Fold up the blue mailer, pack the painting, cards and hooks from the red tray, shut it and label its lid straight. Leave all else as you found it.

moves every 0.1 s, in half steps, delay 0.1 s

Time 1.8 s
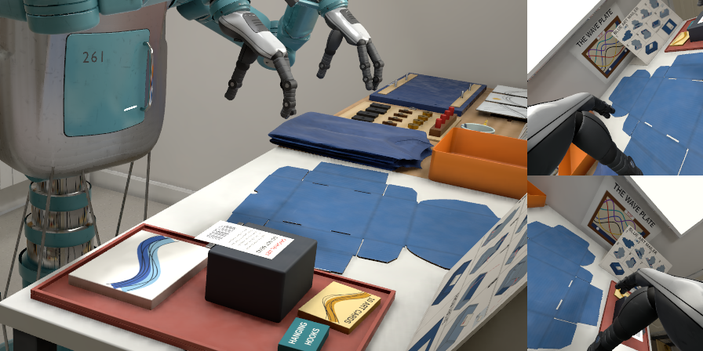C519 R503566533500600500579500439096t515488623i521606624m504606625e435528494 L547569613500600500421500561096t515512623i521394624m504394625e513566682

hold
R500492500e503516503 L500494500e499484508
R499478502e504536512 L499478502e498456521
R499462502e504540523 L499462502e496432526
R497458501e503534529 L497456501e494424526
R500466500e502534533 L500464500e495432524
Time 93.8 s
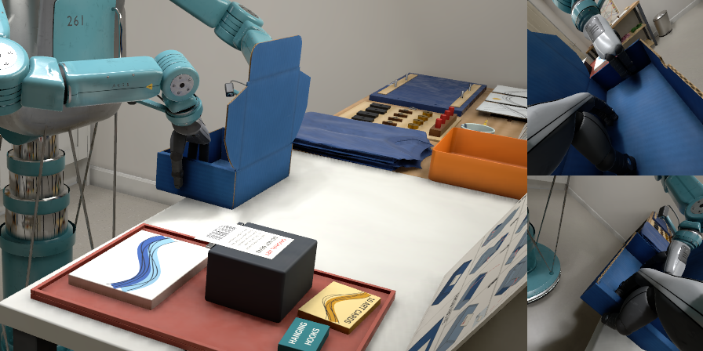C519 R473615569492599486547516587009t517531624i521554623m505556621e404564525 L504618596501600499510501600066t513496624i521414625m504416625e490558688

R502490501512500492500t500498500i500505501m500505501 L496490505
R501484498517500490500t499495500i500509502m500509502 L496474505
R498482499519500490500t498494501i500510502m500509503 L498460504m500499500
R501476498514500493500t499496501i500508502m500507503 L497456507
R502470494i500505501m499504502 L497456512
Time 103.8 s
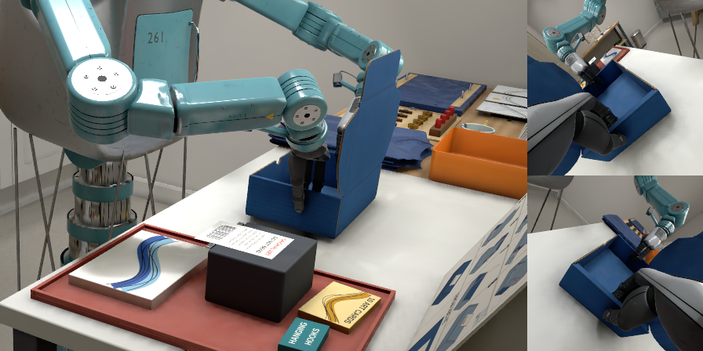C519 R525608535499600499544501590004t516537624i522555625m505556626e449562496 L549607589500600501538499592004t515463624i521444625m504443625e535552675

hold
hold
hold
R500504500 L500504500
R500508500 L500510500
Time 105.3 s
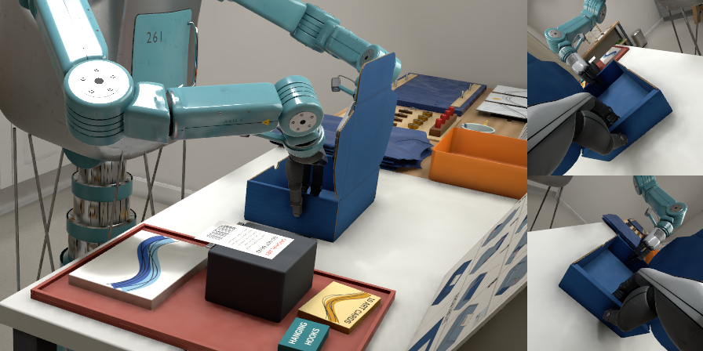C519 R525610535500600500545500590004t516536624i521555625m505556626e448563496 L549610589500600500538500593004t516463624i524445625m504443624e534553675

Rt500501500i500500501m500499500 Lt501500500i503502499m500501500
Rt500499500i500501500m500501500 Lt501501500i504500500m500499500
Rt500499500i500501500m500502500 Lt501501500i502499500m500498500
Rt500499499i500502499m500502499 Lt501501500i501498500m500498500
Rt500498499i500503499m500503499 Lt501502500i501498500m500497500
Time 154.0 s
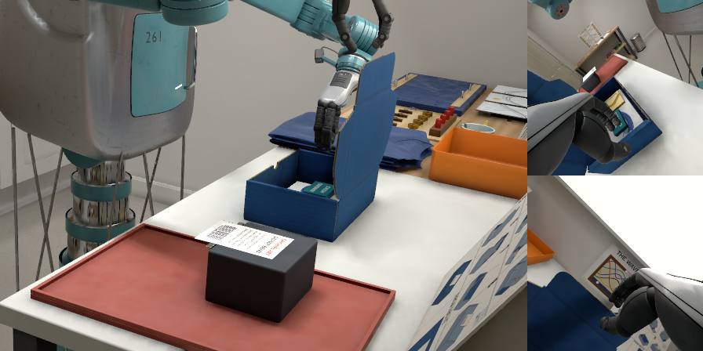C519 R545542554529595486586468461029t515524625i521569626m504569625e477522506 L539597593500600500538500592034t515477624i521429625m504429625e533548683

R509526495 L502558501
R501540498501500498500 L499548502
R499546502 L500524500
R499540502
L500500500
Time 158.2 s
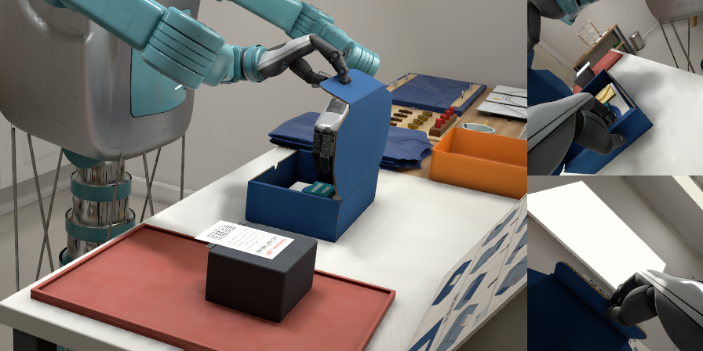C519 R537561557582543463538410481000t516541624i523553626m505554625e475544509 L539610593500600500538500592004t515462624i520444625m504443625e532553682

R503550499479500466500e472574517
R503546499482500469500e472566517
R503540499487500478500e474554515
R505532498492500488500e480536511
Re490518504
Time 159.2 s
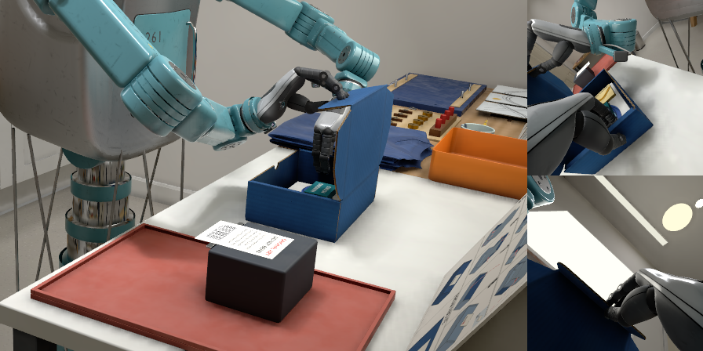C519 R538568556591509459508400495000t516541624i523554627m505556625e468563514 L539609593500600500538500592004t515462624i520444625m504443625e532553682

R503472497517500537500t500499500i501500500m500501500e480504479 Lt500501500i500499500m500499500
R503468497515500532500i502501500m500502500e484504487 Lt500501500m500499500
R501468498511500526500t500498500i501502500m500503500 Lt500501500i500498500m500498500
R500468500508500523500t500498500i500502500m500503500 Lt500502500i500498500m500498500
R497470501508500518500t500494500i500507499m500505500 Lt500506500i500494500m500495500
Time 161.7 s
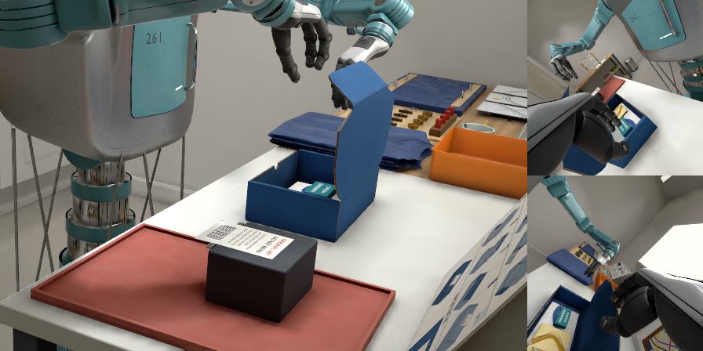C519 R520551535525592531560460570029t515525625i521569626m504569625e430530477 L548580606492599489555513582029t515475624i521431625m504431625e533543690

R492522445491436494500 L520470504488528502500e513486473
R504526463487434484500 L523472496483534495500
R513528473485434474500 L527472492476540486500
R519532475482434465500 L533476488469546476500
R525532476481434456500 L539478484461552469500
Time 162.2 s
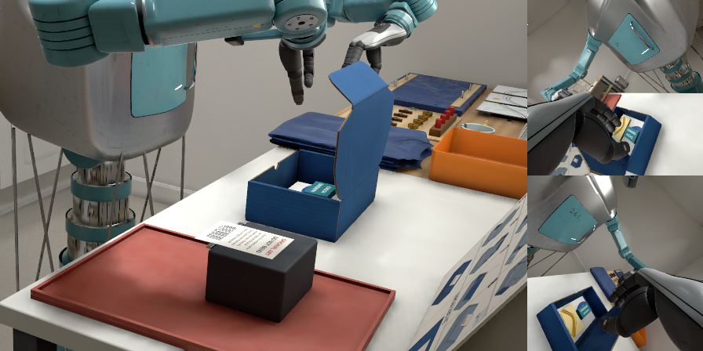C519 R518557520518592534501465594029t515525625i521569626m504569625e443535482 L555571607492597475579521557030t515475624i521431625m504431625e536540684

R529534475480432444500e556498527 L546482482454560464500
R532534474480432438500e544494524 L548482483451562461500
R528530479484444444500 L541486484458552466500
R521524485488460454500 L531494487470536473500
R512514492493478474500 L516496492484520485500
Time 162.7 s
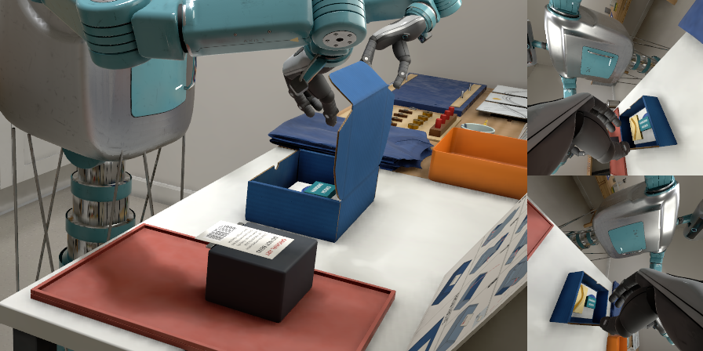C519 R527565514543582539441493580029t515525625i521569626m504569625e456535488 L566566601500582442600505507030t515475624i521431625m504431625e539539672

hold
hold
hold
R510518508498500499500 L498518488499498497500
R519534516497498497500 L497536475
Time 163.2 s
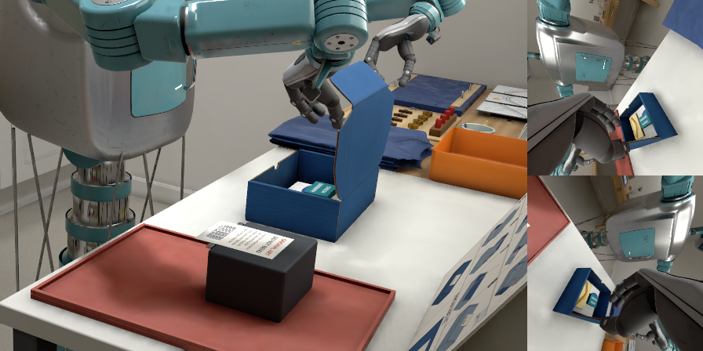C519 R528566514547579540435499576029t515525625i521569626m504569625e457536489 L568566600500579439600501501030t515475624i521431625m504431625e539538670

R524542521 L495542470499500497500
R524540521499500497500 L497540471498500495500
R520538519499500497500 L495536474
R517530516499498497500 L496530479499498497500
R511518511499498497500 L497520486
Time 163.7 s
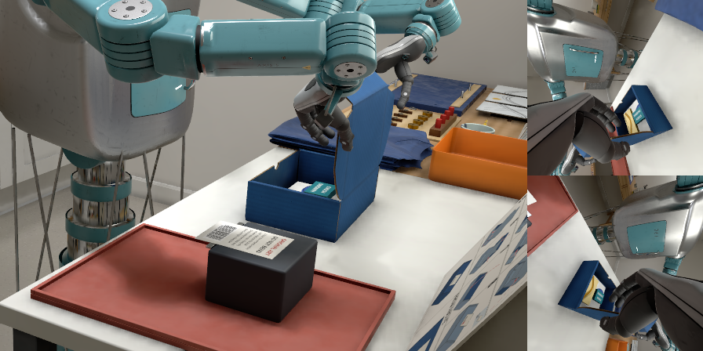C519 R534576519548578540434502575029t515525625i521569626m504569625e461540493 L567576593503578438600497501030t515475624i521431625m504431625e539543666

R505508504
L500500500
hold
hold
Rt500506500i500493500m500495500 Lt500496500i500504500m500505500
hold
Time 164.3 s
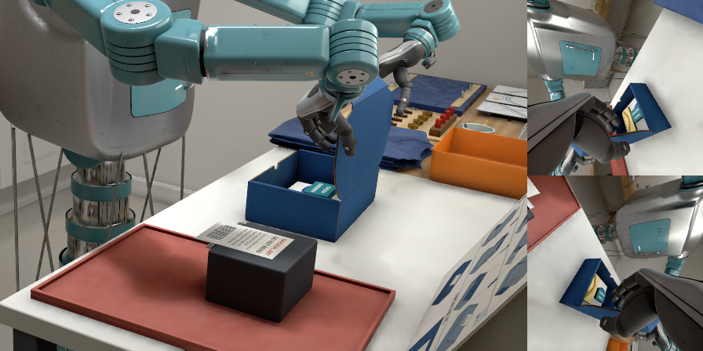C519 R535578520548578540434503575029t515525625i521569626m504569625e462541494 L567578592504578437600497502029t515475624i521431625m504431625e538544665

Ri500493500m500495500 Lt500496500i501504500m500505500
Rt500505500i500493500m500495500 Lt500496500i501504500m500505500
Rt500505500i500493500m500495500 Li500504500m500505500
Rt499505500i500492499m500495500 Lt500497500i500504500m500505500
Rt499505500i500492499m500494500 Lt500497500i500504500m500505500
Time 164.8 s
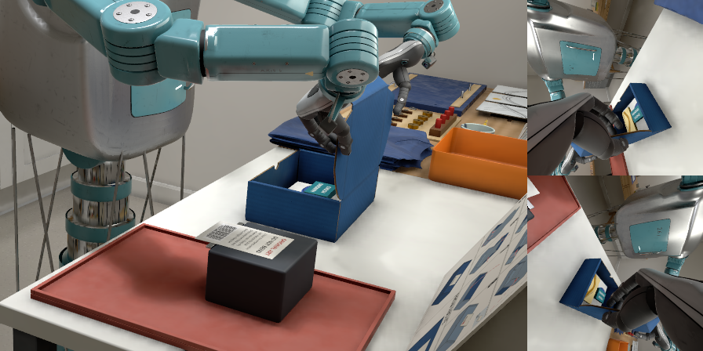C519 R535578520548578540434503575010t516534625i521557626m504561626e462541494 L567578592504578437600497502015t515469624i521438625m504440625e538544665

Rt500505500m500494500 Lt500496500i500504500m500505500
Rm500497500 Li500504500m500505500
Rt501510497i500495498m501497498 Li500504500m500505500
Rt502519492i499489495m501494496 Lt500501500i500505500m501500500
Rt503526488i499484492m501492495 Li500505500
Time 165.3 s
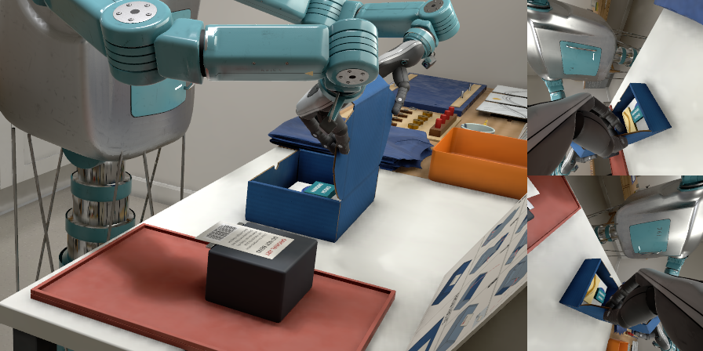C519 R535578520548578540434503575001t515538625i521551625m504557626e462541494 L567577592504578437600497502007t515467624i521444625m504446626e538544665

Rt503524489 Lt500499500m500502499
Rt504524489i500483492m500491496 Lt501489497i499504498m500506498
Rm500492497 Lt502479493i499509495m500508497
Rm500493497 Lt503474489i499513493m501510495
R497498501500508500500 L496500500500492500500t503477490i499511494m501511494
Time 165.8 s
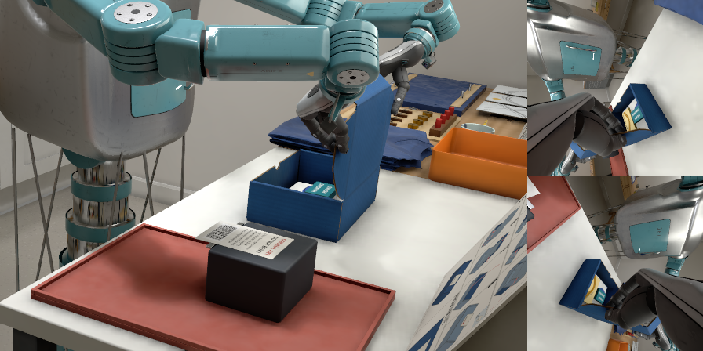C519 R535578520548578540434503575000t514539624i520550625m504555625e462541494 L567578592503578437600497502000t515463624i521451623m504446626e538544665

R491500507500520500500 L490500503500480500500t503478491m500512494e493508543
R481500514501536498500 L479500504498466499500e487514570
R475500520501550498500 L468500504498452499500
R474500526503556499500e407510458 L462500502497444501500
R477500530503556499500 L463500500497442503500
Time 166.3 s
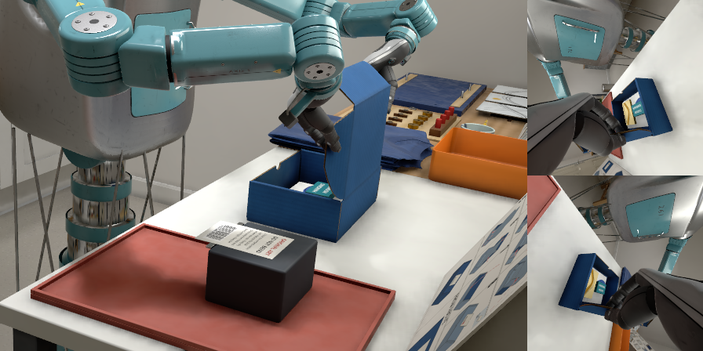C519 R531578522558578524458503591000t514539624i521550625m504555625e450544487 L562578592521578441595496529000t514463623i520451623m502446626e535547678

R483500532503556499500 L465502495497444503500
R486500533503556499500 L466500488497444501500
R492500536503556499500 L466500482497444501500
R498500536503558499500 L470500477497442501500
R506500539503558499500t505525489e501508503 L476500473497440503500
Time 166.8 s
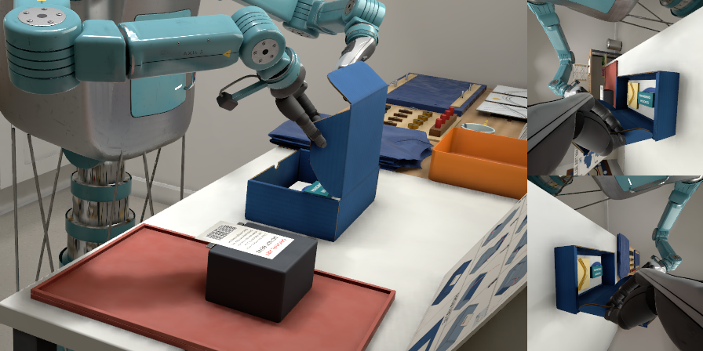C519 R528578529563577497502502600000t514539624i521550625m504554624e434544481 L555578591545577455572497569000t515463623i520451623m502448625e529548693

R511500541503562499500e524534516 L478500465497438503500
R516498539503560499500e539546527 L480500464497440501500
R517498533503554499500m500496498 L485500468497446501500
R510500523502540494500 L487502478496460498500
R498504516497524490500 L486506492495478491500t501479491i500512494
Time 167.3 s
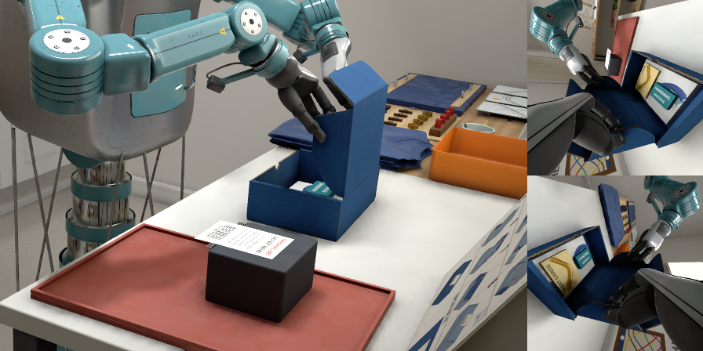C519 R530578538553577465555500584000t516539624i521550625m504553624e440551485 L551578583562577484524500597000t516462623i520450623m503450624e530555685

R485512511492510482500 L481512505492492482500
R474520511485502472500 L473522513487498473500
R469528513483500467500 L468530515486500466500
R468532515482500465500 L468534515485500464500
R471534512482498465500 L472536515485502464500
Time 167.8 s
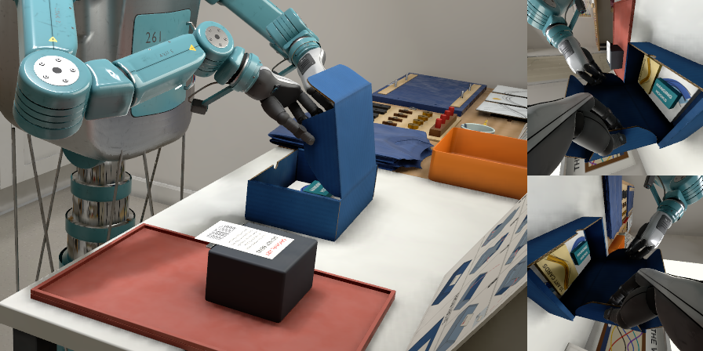C519 R526581540564563457560494580000t516539624i521550625m504553624e434560488 L546580584576563482519506598000t515462623i521450623m503450624e524564687

R473536508481498466500i499483492m500497499 L475538514486502464500
R475538507479496468500 L479540513488502465500
R476542505479496468500 L481544514489504463500
R479542504479496468500i500481491 L484546513491506464500
R482540501479496472500e449530531 L487544512492506467500
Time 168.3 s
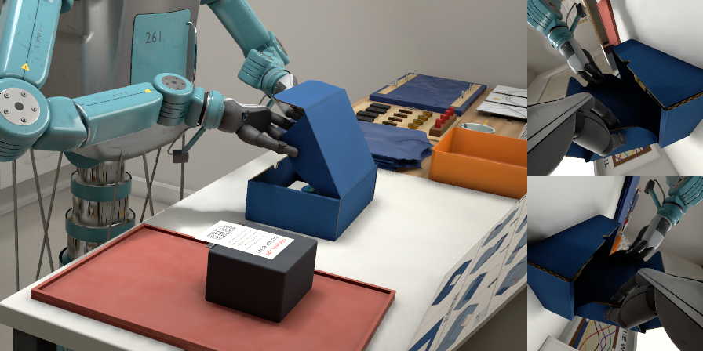C519 R519589543582529451554488584000t515539624i519551625m504553624e417572494 L539588588592529472525512596000t515462623i521450624m503450624e508575695

R488532502484496481500e466518521 L493534508495504476500
R496518500 L497520503
L502510501500500496500
L504506502t500479492i499513494
hold
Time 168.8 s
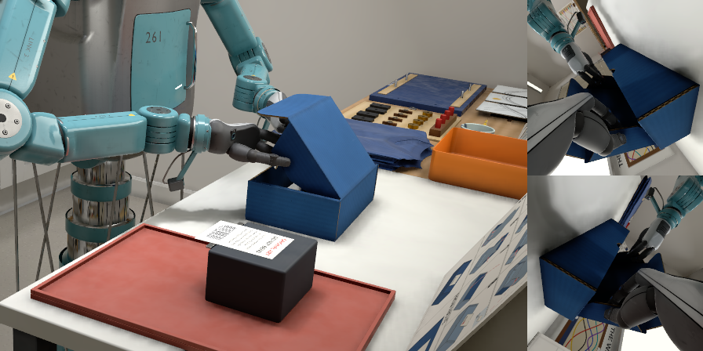C519 R517593544586515452550489586000t515539624i520551625m504553624e410576499 L537592589594514468530512595000t516462623i521450624m503450624e499579699

hold
hold
hold
R500502496495494502500t503522491i499483492m500498499 Lt499478490m502507496
R498504495490488504500t501510497i500492497m500499500
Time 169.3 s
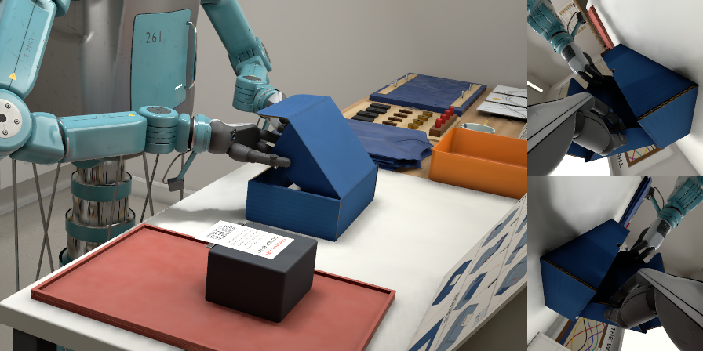C519 R517593544586515452550489586000t515539624i520551625m504553624e410576499 L537592589594514468530512595000t516463624i525451624m503451624e498579699

R496502494490488504500t500499500i500501500m500501500
R491502494491490505500 Li495513493m501506496
R477500504491490505500t500499500i499502500m500502500
R460496514492492503500t500499500i500502500m500503500
R446492521495494502500t500498499i500504500m500504500
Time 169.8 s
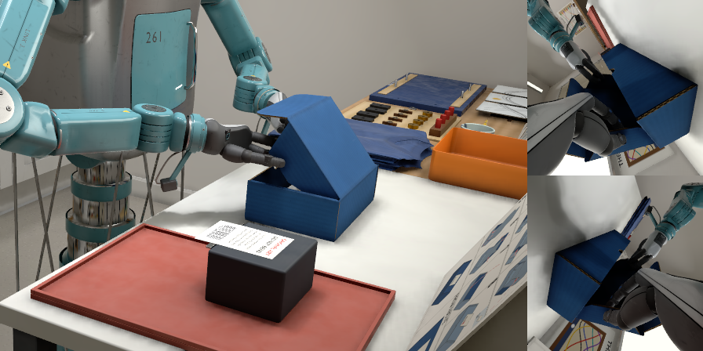C519 R513593544590515460541499591003t515536625i520553625m504555624e408571494 L537592589594514468530512595000t515463623i522450624m505450624e498579699

R440490519496496500500t500491499i500513500m500510500
R450492506496496500500t500485499i500516500m500515501
R466494484495494502500t500483500i500519500m500518501
R467494448495494502500t500483501i501518500m500516501
R462496418495494502500t500487501i501515500m500514500
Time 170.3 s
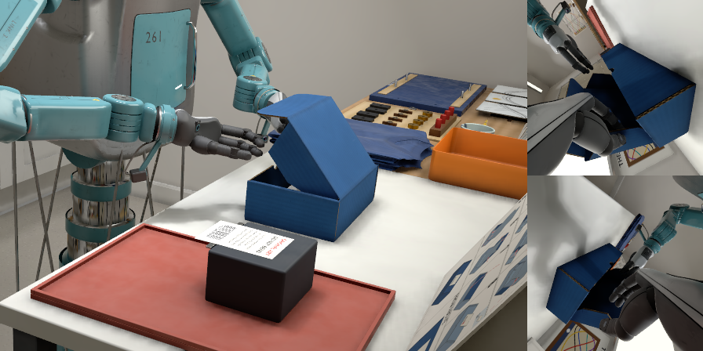C519 R501591544592514464536504593039t515519624i520573626m504574625e399564491 L537593589594514468530512595000t515462623i522450624m505450624e499579699

R464496418495494502500 Lt501479491m499506497
R478496433495494507500t500497500
R507492447500494517500i500501500
R533486455505494526500 Lm501507496
R539484468508494527500
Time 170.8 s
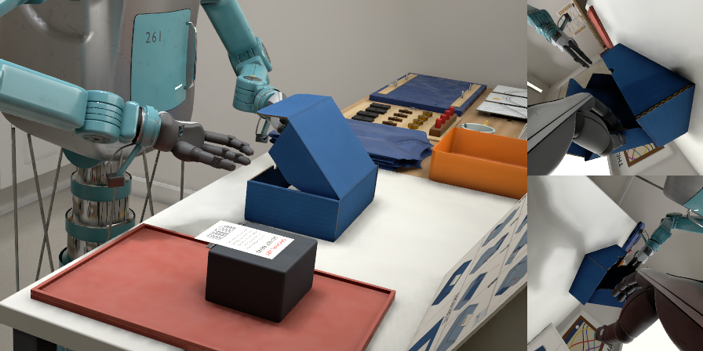C519 R497590526592522469530509595060t515509625i521584626m504585625e391544483 L537593589594514469530511595000t515462623i522450624m503450624e499579699

R532484480509496521500
R525488486508498518500
R522490487508498518500
R522490487508498518500
R523488486508500518500
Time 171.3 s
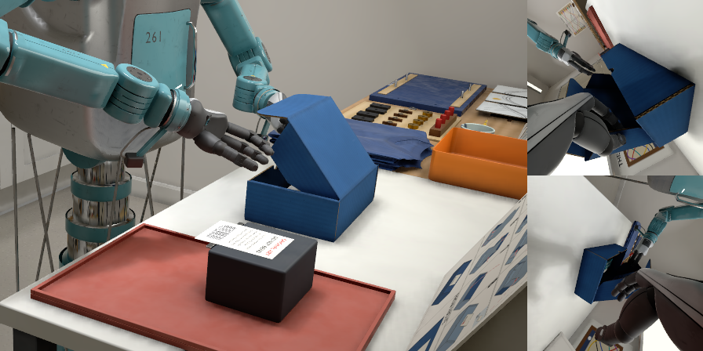C519 R504587522588539473526508596060t515509625i521584626m504585625e399537479 L537593589594514469530511595000t515462623i522450623m504450624e499579699

R522486489510500519500
R516484492511500520500 Lt502478491i498514493
R514484493513500521500e533454492
R514484493513502522500e533454494
R515484495513502522500e536448495 Li500513494
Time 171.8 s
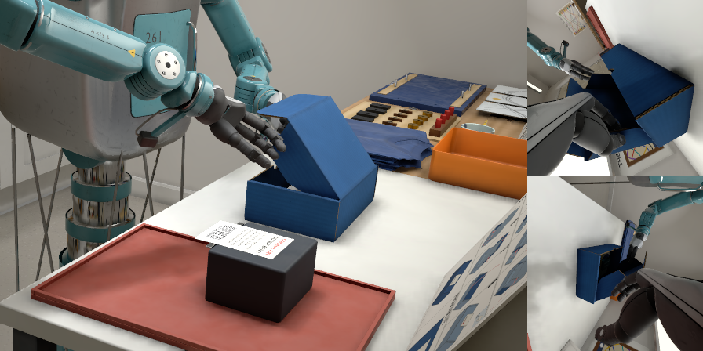C519 R509584519579558478524503597060t515509625i521584626m504585625e408526476 L537593589594514469530511595000t514462623i519450623m504450624e499579699

R514484493513502522500e539442499 Le498500499
R515482489514502525500e534458501
R521474487521504534500e530484501
R524466488531506545500e534500501
R526462489535506551500e551496501 Le507496499
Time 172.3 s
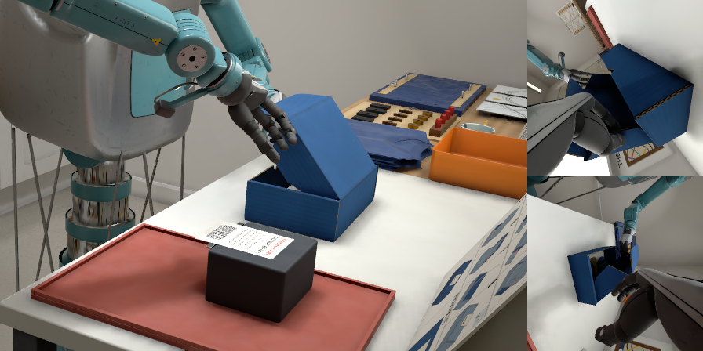C519 R513579517561578486527496596060t515509625i521584626m504585625e416515476 L537593589594515469530511595000t514462623i518450624m504450624e498579699

R529456488540508555500e567486506
R531452487545512564500e582484512
R528450490545520559500e575492513
R518460499532526543500e544496509
R511474515514538529500e513478505
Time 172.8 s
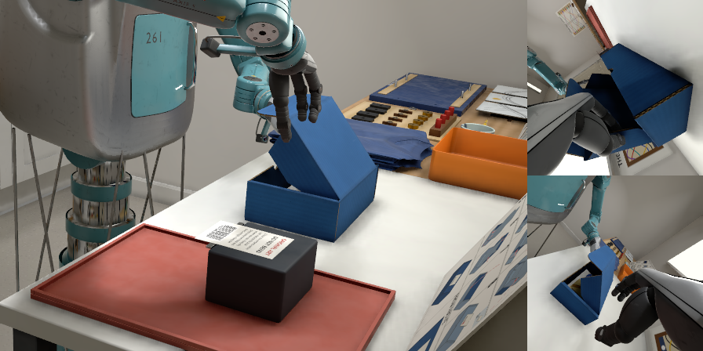C519 R518568516514598515544480587060t515509625i521584626m504585625e433513478 L537593589594515469530511595000t513462623i518450624m504450624e499579699

R511480541501556524500
R516484562493568523500
R516486573491568522500e525392538
R515488575489566521500e552358575
R512490572489564521500
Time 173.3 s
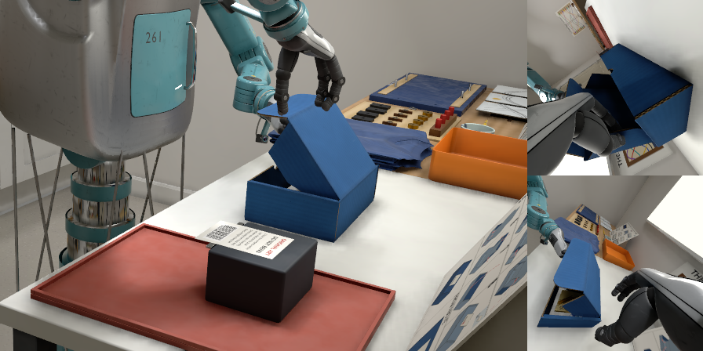C519 R521564529499599510585495553060t515509625i521584626m504585625e437498483 L537593589594515469530511595000t513462623i518450624m504450624e499579699

R510492565490560520500e564372623
R509494562490554520500e559412615
R511496563491552518500e556444602
R509498573492556520500e556470592
R509498584493558523500e560494576
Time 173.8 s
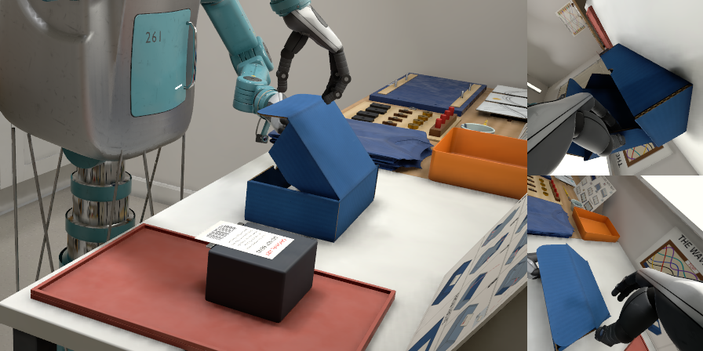C519 R522562546485599503599515504060t515509625i521584626m504585625e453469512 L537593589594515469530511595000t513462623i518450624m504450624e499579699

R511514584497552524500e567522553
R515534575503542525500e573546534 Lt504479491m500506497
R513552557507532520500e568562514
R511560541507524514500e558570500
R505550524502516501500e536550495
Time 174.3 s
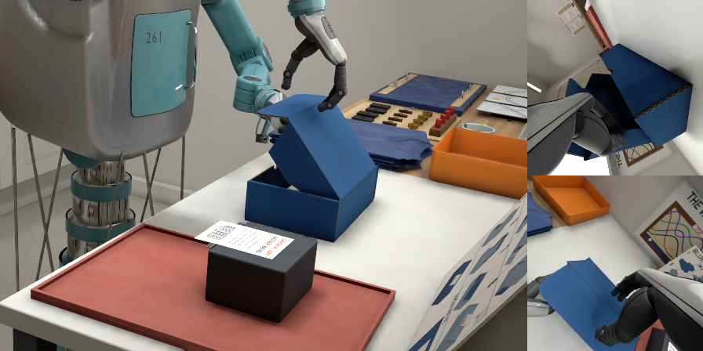C519 R524568564468594511589534468060t515509625i521584626m504585625e470476525 L537593589594515469530511595000t513463623i518450624m504449624e499579699

R499532508495506487500e514520497
R495518502490500481500e503504499
R495516502491500479500e502504496
R497516501492500482500e503508497
R497512501493500484500m501499501e503506497
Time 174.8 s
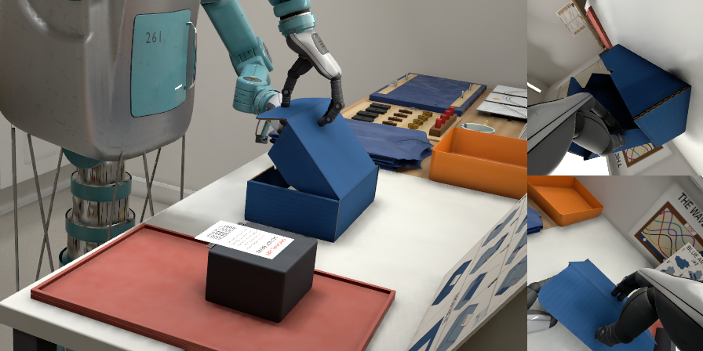C519 R525576567480598509589522461061t515509625i521584626m504585625e475483525 L537593589594515469530511595000t514463623i518450624m504450624e499579699

Rt501500500
R498506499499498497500
Rt501500500
hold
R496504500t501501500m500498500
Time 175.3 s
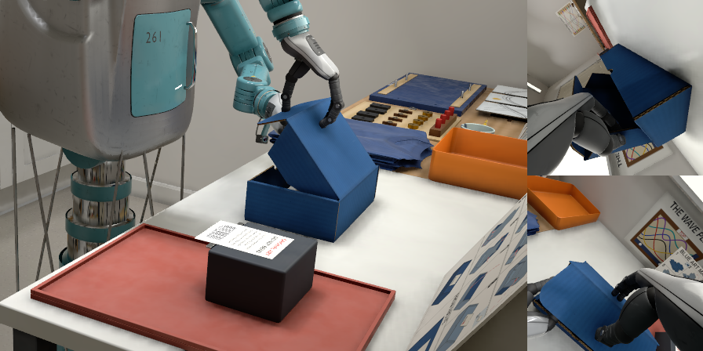C519 R525577567486599506591515461061t515509624i521584626m505585626e475483524 L537593589594515469530511595000t514463623i518450624m504450624e499579699

L502498501503502499500t502487496i501509496m501504498
Rt502501500 L504500506508508497500t500498500i500501500m500501500
Rm500498499 L504500510510512496500t500501500i500499500m500499500
Ri500499500 L504500512510512496500t500501499i499498500m500498500
Rm499497499 L497500514508510497500t500501499i500498500m500498500
R498502499500500500500 L478498517506508496500t500501499i500497500m500497500
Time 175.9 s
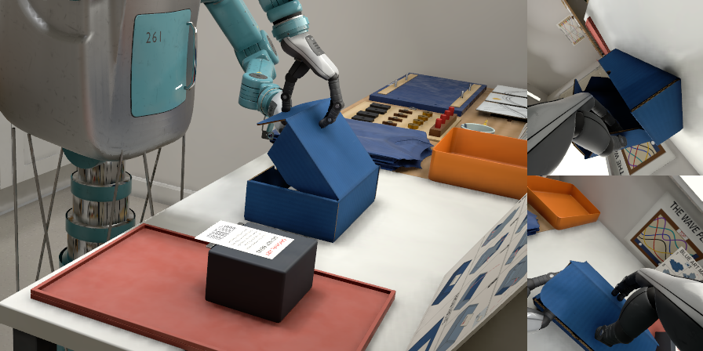C519 R525577567486599506591515461060t515509624i521585626m504585625e475483524 L538593590592514464535505593001t514465624i518450624m504449625e502574702

L460496525505506498500t500506500i500491501m500489500
Ri499499499 L446492532505506498500t500506501i501489501m500488500
L448492533505506498500i502490501
Rt500501500 L468492530505506498500t501502501
L495494535505506498500i502497501
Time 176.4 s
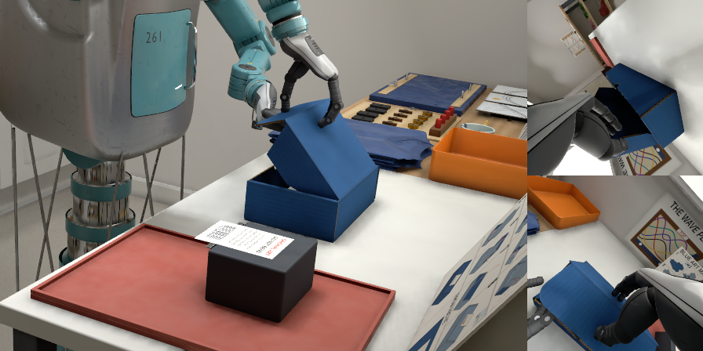C519 R525577567486599506591515461060t516509624i521584625m504584625e475483524 L528592597590514458542499591020t514471624i519438625m504436625e500569709

Ri501500501 L518496551505506498500
Rm501499501 L529496561505506498500
L529496557505506498500
L531492541507506503500
Rt499501500 L542486515512506513500e533442509
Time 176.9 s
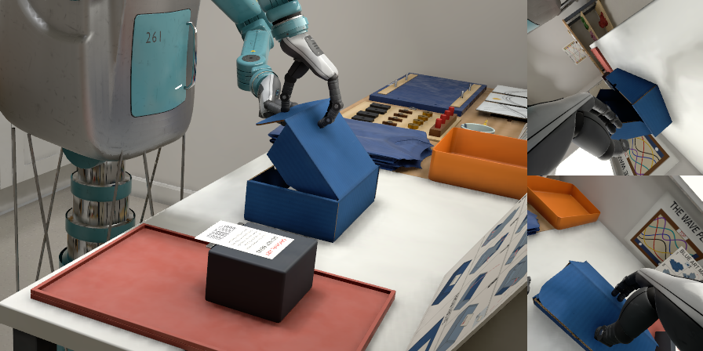C519 R525577567486599506591515461060t516509624i521584625m504584625e475483524 L531590610587515454547493588023t515472624i521435626m504435625e500555720

L551480497517504522500e545446495
L549480490517504526500
L542484487515504526500
L538488485514504525500
L538488485513502527500
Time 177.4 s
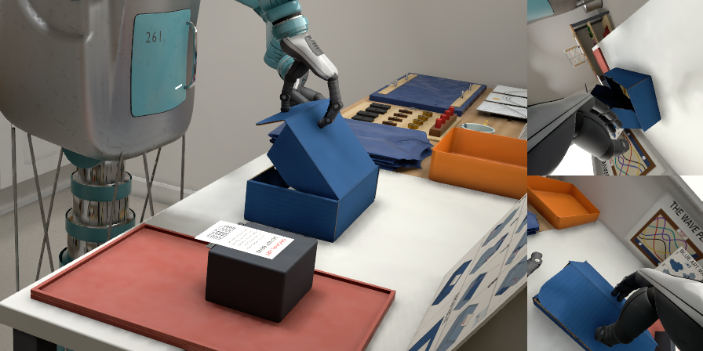C519 R525577567486599506591515461060t515509624i521584626m504584626e475483525 L542587610581536453553491585023t515472624i521435626m504435625e509542720

L537490483512498535500
L534494481512494544500
Rt499502500m500500499 L532496479513492548500
L531498478511490552500
Rm499500499 L531500478512484557500
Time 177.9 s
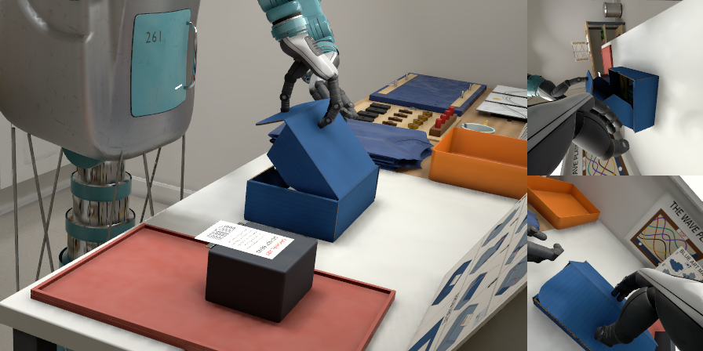C519 R525577567486599506591515461060t515509624i521584626m504584625e475483525 L550586606565565460552500585023t515472624i521435626m504435625e521531712

L529500477510482560500
Rm500500501 L529502477510480560500
L537506472510478567500
L551514465510474577500
Ri500501500 L555518460508478566500
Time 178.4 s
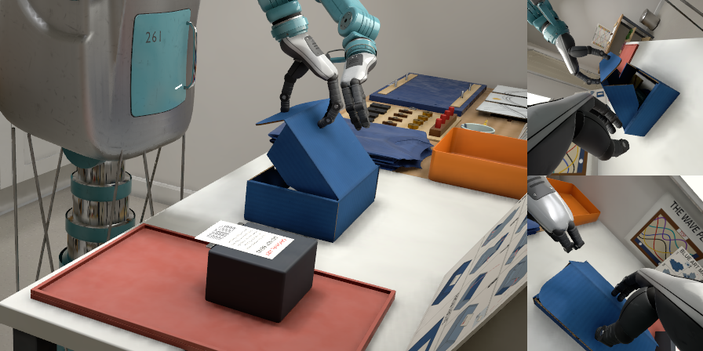C519 R525577567486599506591515461060t515509624i521584626m504584625e475483525 L557588602532591473536514592023t515472624i521435626m504435625e531526698

L551522460506488537500
Rt500502500 L546528452509504506500
L540532439512516487500
Ri500499500m500500499 L525534428514520482500e517506399
L506534427510516485500e508504411
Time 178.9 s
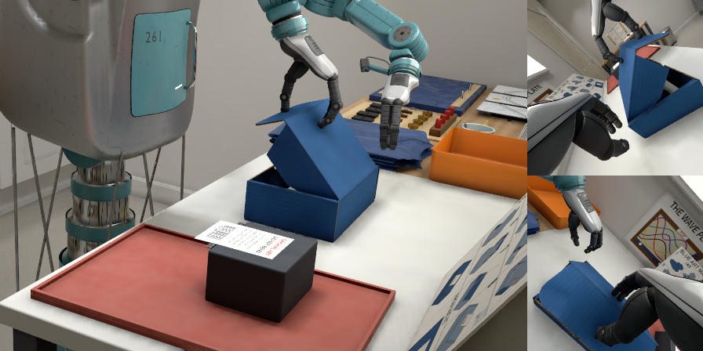C519 R525577567486599506591515461060t515509624i521585626m504585626e475483525 L570595589501599483525516596023t515472624i521435626m504435625e539534676

L485532425505508489500e502508425
L466530419502502494500e497512434
L459528425e495512442
L465524438e494512452
L471520460e495510470
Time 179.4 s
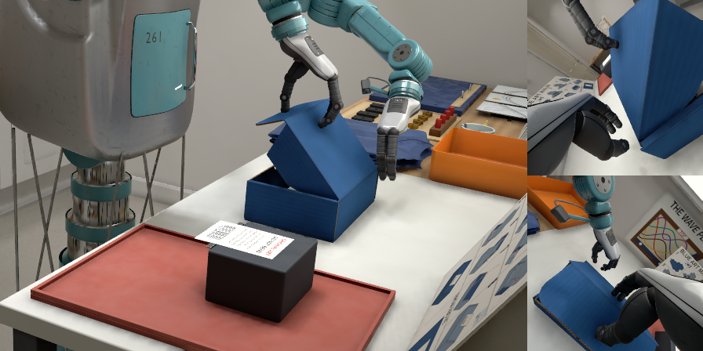C519 R525577567486599506591515461060t515509624i521585626m504585625e475483524 L566603569507599489533508594023t515472624i521435626m504435625e540536655

Rt500501500 L474518479e496506488
L478514491e498502499
L484508498
L488504502
hold
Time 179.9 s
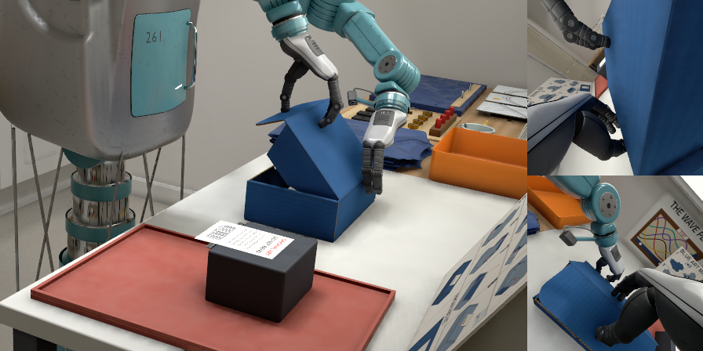C519 R525577567486599506591515461060t515509624i521585626m504585625e475483524 L559607563507599489533508594023t515472624i521435626m504435625e539537651

hold
R500502500
R501508498497500492500e506514496
R502516496492502484500e510522491 Li500500499
R502518494492502482500e513528495
